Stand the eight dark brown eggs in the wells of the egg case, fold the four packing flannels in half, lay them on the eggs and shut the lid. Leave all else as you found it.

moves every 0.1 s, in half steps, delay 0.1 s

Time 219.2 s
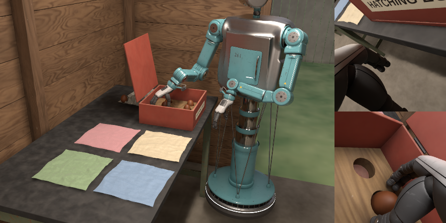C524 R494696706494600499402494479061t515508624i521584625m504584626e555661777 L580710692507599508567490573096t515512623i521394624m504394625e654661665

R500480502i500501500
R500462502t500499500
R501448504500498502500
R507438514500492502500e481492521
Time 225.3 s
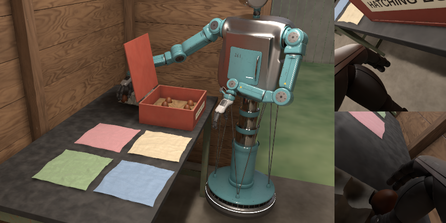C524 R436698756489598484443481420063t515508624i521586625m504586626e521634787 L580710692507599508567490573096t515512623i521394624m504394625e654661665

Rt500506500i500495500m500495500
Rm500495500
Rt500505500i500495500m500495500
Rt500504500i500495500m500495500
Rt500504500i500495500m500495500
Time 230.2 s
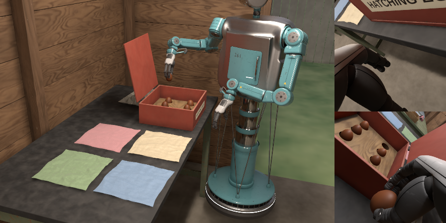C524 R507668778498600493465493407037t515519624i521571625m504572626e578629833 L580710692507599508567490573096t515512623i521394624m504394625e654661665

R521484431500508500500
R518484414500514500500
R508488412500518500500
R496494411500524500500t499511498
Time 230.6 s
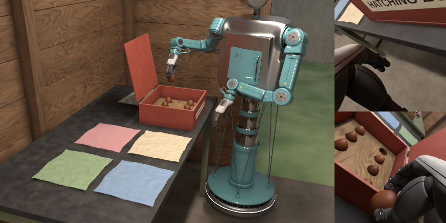C524 R510665764497600494458493410037t515519624i521571625m504572626e576631832 L580710692507599508567490573096t515512623i521394624m504394625e654661665

R488498410500528500500
R484500411498530500500
R483500415498532500500
R482502421500532500500
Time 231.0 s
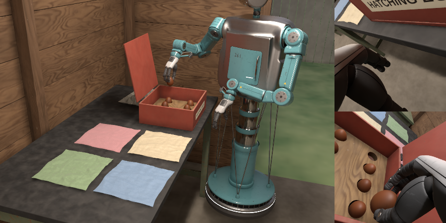C524 R508665745497600495440494420037t514520624i521571625m504572626e564637826 L580710692507599508567490573096t515512623i521394624m504394625e654661665

R481504426500534502500e445546429
R479504432500534502500e455546421
R479504434498534500500
R477506434498536500500
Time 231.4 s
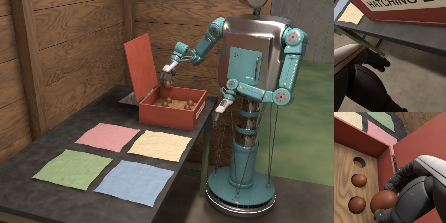C524 R504666729495600496422493437037t514520624i521571625m504572626e551646811 L580710692507599507567490573096t515512623i521394624m504394625e654661665

R477506432500536500500
R479506432500534500500
R479506434500534500500
R479506434500534502500
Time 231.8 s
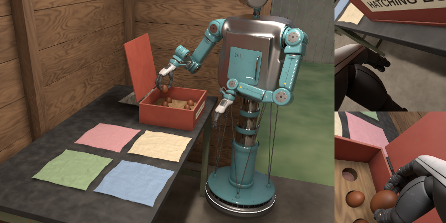C524 R499667715495600497409494460037t514520624i521571625m504572626e545654791 L580710692507599507567490573096t515512623i521394624m504394625e654661665

R479510434500534502500
R477520434500534500500
R473532435500534500500
R472544439500530500500
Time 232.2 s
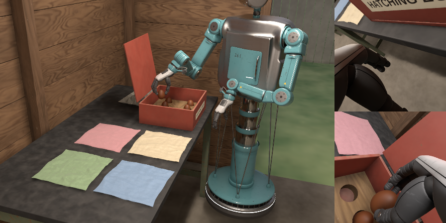C524 R494671701494600499401494485037t514520624i521571625m504572626e543656770 L580710692507599507567490573096t515512623i521394624m504394625e654661665

R473552443500526502500
R478554457500520502500
R487552475500514500500
R494542491
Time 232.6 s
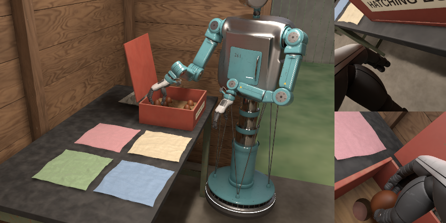C524 R489682690493600501400493503037t514520624i521571625m504572626e545656755 L580710692507599508567490573096t515512623i521394624m504394625e654661665

R498526498
R500512500498500502500
R500504500
hold
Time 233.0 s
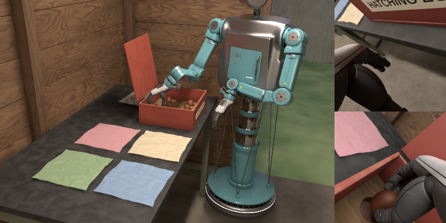C524 R488687689493600500400493504037t514520624i521571625m504572626e546656753 L580710692507599508567490573096t515512623i521394624m504394625e654661665

hold
R500504500
R500510500
R500518500502500500500
R500522500t501511498
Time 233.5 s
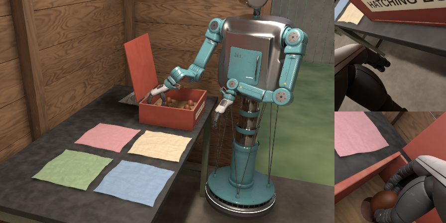C524 R488688689493600500400493504037t514520624i521571625m504572626e547656754 L580710692507599508567490573096t515512623i521394624m504394625e654661665

R500524500
R500524500
R500522500
R500518500
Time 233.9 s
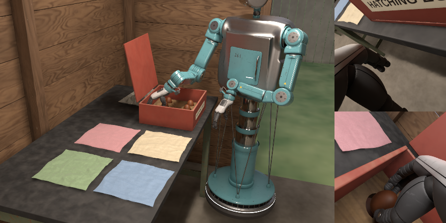C524 R488693689493600501400493504037t515520624i521571625m504572626e548657754 L580710692507599508567490573096t515512623i521394624m504394625e654661665

R500512500
R500508500
hold
hold
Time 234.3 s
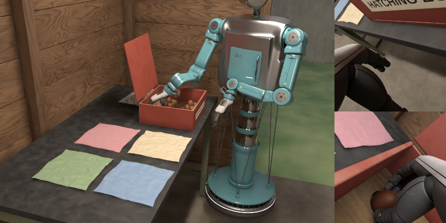C524 R488696689493600500400493504037t515519624i521571625m504572626e548657754 L580710692507599508567490573096t515512623i521394624m504394625e654661665

Rt501508499i500495499m501496499
Rt500503500i500498500m500499500
Rt500499500i500501500m500501500
Rt500499500m500501500
Rt500498500i500502500m500502500
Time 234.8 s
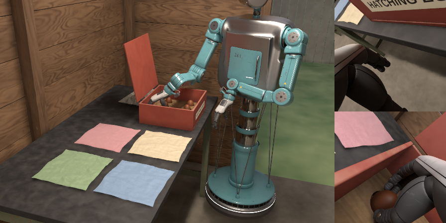C524 R488696689493600500400493504039t515519624i521572626m504573626e548657754 L580710692507599508567490573096t515512623i521394624m504394625e654661665

Rt500497500i500502500m500502500
Rt500494500i500507500m500507500
Rt500488500i500511500m500510499
Rt501487500
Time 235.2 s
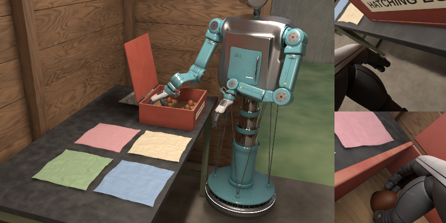C524 R488696689493600500400493504044t515517624i521575626m504576626e548657754 L580710692507599508567490573096t515512623i521394624m504394625e654661665

Rt501488500
hold
hold
hold
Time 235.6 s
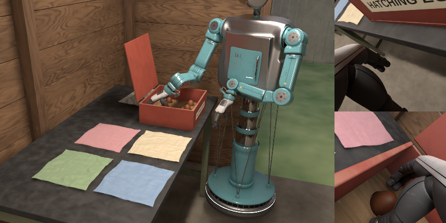C524 R488696689493600500400493504065t515505624i521584626m504585625e548657754 L580710692507599508567490573096t515512623i521394624m504394625e654661665

Rt500499499
Rt500501500
Rt500502500
R500502500500500500500t500503500
R500500500t500504500
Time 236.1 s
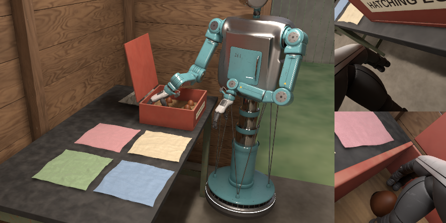C524 R488696689493600500400493504066t515504624i521584626m504585625e548657754 L580710692507599508567490573096t515512623i521394624m504394625e654661665

R498492500t500504500e502492498 L500492500e502492500
R498478500t500504500e514482493 L498478500e502478500
R500462500e523470486 L500464500e502464500
R502452500e526462485 L500452500e502456500
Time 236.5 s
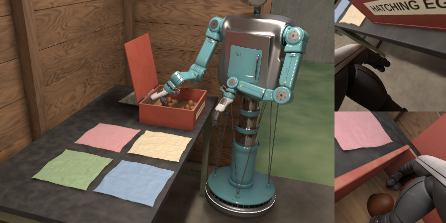C524 R488692689493600500400493504062t515508624i521584626m504585625e549655753 L580707692507599508567490573096t515512623i521394624m504394625e654659665

R500446500e523458486 L500446500e502454500
R500452500e519458490 L500452500e502456502
R500460500e516458491 L500460500e502456502
R500460500e514458491 L500460500e502456502
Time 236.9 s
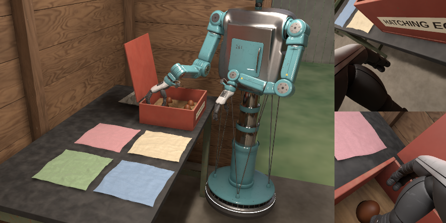C524 R488681689493600500400493504061t515509624i521584626m504585625e554647750 L580696692507599508567490573096t515512623i521394624m504394625e654649665

R500460500e514458493 L500458500e502456500
R500460500e514458493 L500458500e502458500
R500460500e514458491 L500462500e502458502
R500462500e514458491 L500462500e502458502
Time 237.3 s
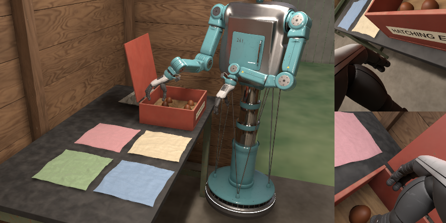C524 R488673689493600500400493504061t515509624i521584626m504585625e557638748 L580687692507599508567490573096t515512623i521394624m504394625e655640666

R500464500e514458491 L500464500e502458502
R500472500e517458489 L500470500e504458503
R500486500e517470489 L500484500e502470502
Re512488492
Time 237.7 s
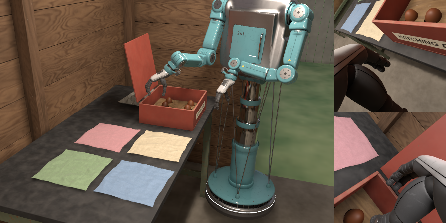C524 R488666689493600500400493504061t515509624i521584626m504585625e560629746 L580680692507599508567490573096t515512623i521394624m504394625e655631666

hold
hold
L500498500
Rt500501500
R506498499500498500500t500506500i500496500m500495500 L501498496t500494501i500506501m500506500
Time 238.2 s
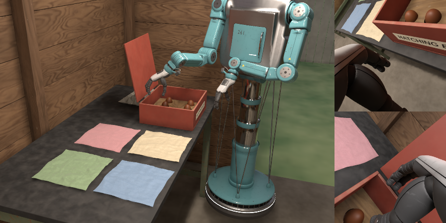C524 R488666689493600501400493504061t515509624i521584626m504585625e562627745 L580680692507599508567490573096t515512623i521394624m504394625e655629666

R516498499500492500500e503508515 L502494488t500489501i500511501m500512500
R535496497500484498500i500496500e501514535 L503488476500502502500t500489501i500512501m500512500
R554496497500476498500t500504500m500499500e497516553 L505484464497502504500t500488500i500512500m500512500
R568496498500470498500t500510499i500494499m500497499e493514564 L507480457497502504500t500488500i500511500m500512500
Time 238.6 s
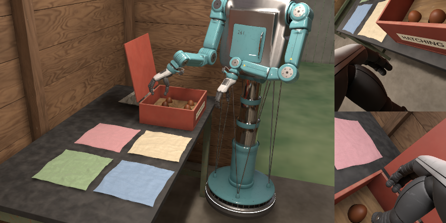C524 R494665689494600500400494496051t516514624i521580626m504580625e562629749 L580678689506600507568491573080t515501624i521406626m504405625e656629664

R574496497500466498500t500502500i500498500m500499500e488510565 L510478453498504502500t500488500i500511500m500512500
R577496496501466496500t500497500i501500500e481506561 L510478451498504502500t500498500i500500499m500501500
R577496496501466496500e482502556 L509478449498502502500t500489500i500506500m500503500
R577496496501466496500i500501500e495502544 L509478449498502502500t500499500i500503500m500503500
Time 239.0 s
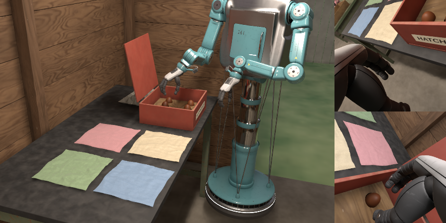C524 R510664688495600499404495472047t515516624i521578625m504579625e560631762 L582674678505600505570493571061t515491624i521415625m504415625e660626657

R577496496501464496500 L508478451497504504500t500496500i500505500m500505500
R575496495501464496500 L508478451497504504500t500497500i500503500m500502500
R575496495501466496500 L509478449497502504500t501484498i500510499m500505499
R575496495501466496500 L508478451497502504500t500499500i500501500m500502500
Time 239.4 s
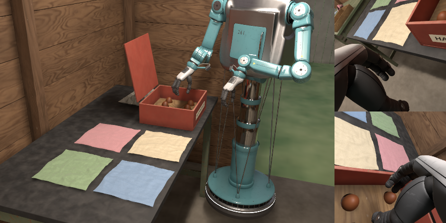C524 R526664687497600499415497448050t515514624i521579625m504579625e560632771 L584669667502600503571496570050t515485625i521421625m504419625e665622649

R575494495501466496500 L508478451498504502500i500498500m500501500
R572496497502468498500 L508478453498504502500
R568496496502468498500 L508480453498502502500t500504500
R558498496500474498500 L506484460498502502500t500502500
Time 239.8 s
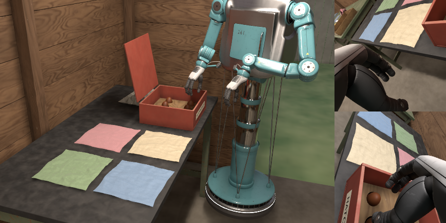C524 R542663686499600500430499429050t515514624i521579625m504579625e563632775 L586664657501600501573499568048t515484624i521421625m504421625e670618643

R539498498500482498500 L505488475498502502500
R521498498500490498500 L503494486
R508498500 L501498494
hold
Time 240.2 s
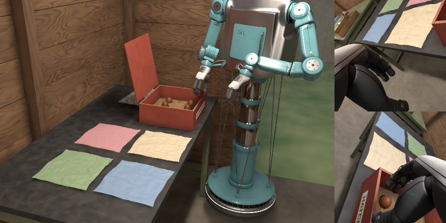C524 R550662686500600500439500421050t515514624i521579625m504579625e563633776 L587662652500600500574500567050t515486624i521421625m504421625e673615640

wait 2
B502502498
B504506493
B507512487
B511518480
